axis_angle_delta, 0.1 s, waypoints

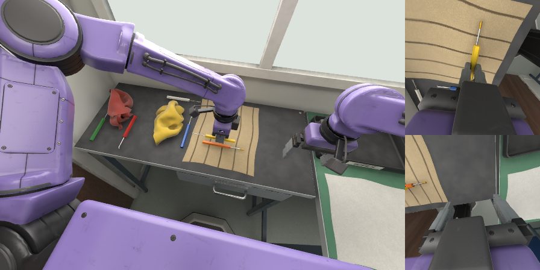R 374 -230 922, 0 0 -100, -1 -100 0, 94. L 426 17 860, 0 1 -100, -100 1 0, 12. Base. Head 12 58. Camera 118 14 1359, 52 11 -85, 21 -98 0

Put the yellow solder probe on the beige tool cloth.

right position: 0.0 0.1 0.0; rotation: -0.11 0.10 0.99 0.5
left position: 2.2 -2.6 -2.5; rotation: -0.48 -0.18 0.86 1.3; gripper: 0.8
base: 0.0 0.0 0.0
head: -0.4 -0.2
